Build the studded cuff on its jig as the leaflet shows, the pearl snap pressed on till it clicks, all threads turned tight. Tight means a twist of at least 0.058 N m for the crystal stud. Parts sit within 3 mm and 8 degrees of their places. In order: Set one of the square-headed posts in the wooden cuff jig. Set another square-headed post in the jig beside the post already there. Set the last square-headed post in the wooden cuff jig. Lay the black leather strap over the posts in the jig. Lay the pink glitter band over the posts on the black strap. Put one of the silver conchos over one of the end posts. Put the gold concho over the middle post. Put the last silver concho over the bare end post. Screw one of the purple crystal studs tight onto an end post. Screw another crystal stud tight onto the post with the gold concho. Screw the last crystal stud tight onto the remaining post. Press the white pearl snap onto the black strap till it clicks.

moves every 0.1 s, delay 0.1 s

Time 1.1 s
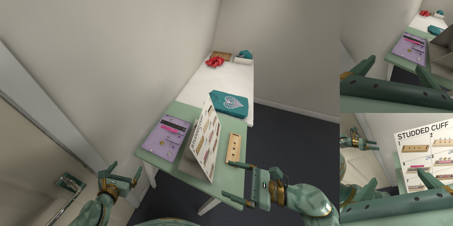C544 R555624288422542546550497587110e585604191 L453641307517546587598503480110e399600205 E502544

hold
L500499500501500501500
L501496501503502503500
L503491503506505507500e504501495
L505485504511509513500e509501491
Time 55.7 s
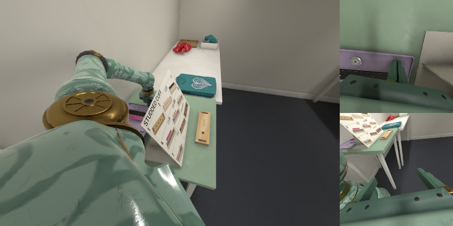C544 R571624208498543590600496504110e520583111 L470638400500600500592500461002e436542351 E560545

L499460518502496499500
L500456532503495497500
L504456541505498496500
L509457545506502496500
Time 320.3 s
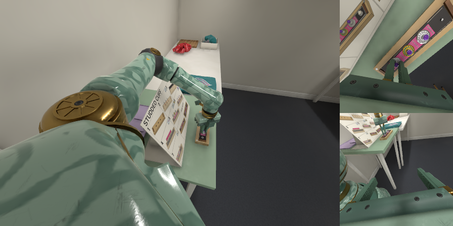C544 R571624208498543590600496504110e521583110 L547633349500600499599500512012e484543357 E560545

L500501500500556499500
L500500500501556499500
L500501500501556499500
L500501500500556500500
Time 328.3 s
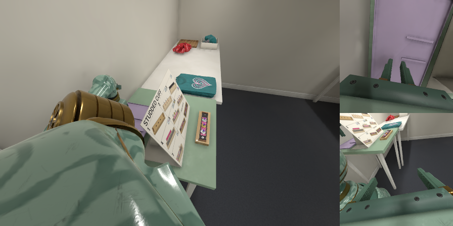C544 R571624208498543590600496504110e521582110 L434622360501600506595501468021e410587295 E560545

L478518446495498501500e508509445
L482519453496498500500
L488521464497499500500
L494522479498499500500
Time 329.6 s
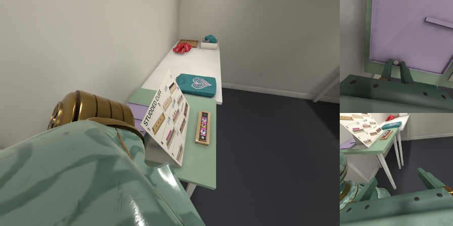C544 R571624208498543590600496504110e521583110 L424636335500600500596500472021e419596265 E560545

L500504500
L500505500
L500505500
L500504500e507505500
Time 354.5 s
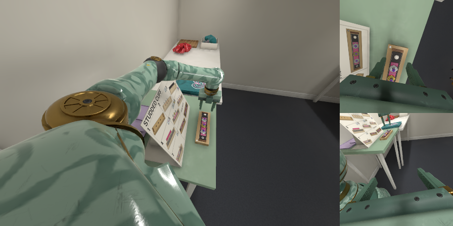C544 R571624208498543590600497504110e521583110 L555621381506600508596497472060e485548356 E560545

L493466491511500490500e466484503
L494473492509500492500
L497485495505500495500
L499495498
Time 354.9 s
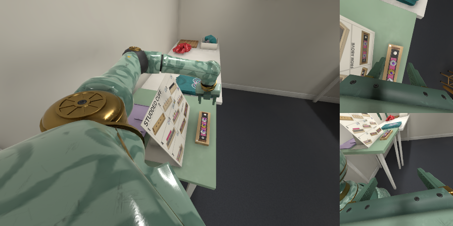C544 R571625208498542591600496504110e521583110 L552606377521595524595487470060e469542358 E560545

L500499500
hold
hold
hold
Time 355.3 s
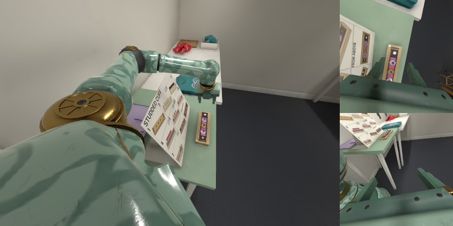C544 R571625208498543590600496504110e521583110 L552605376522594525594486470060e468541358 E560545

L500500500
hold
hold
hold
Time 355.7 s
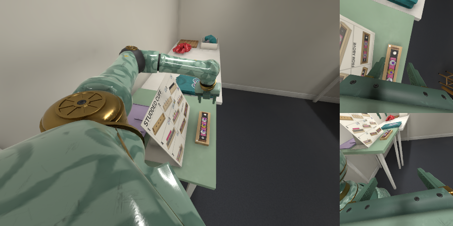C544 R571625208498543590600496504110e521583110 L552605377522594525594486470060e468541358 E560545

hold
hold
hold
hold
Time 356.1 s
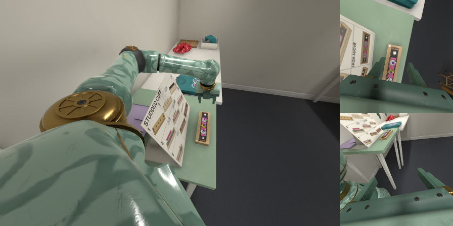C544 R571625208498543590600496504110e521583110 L552605377522594525594486470060e468541358 E560545

done
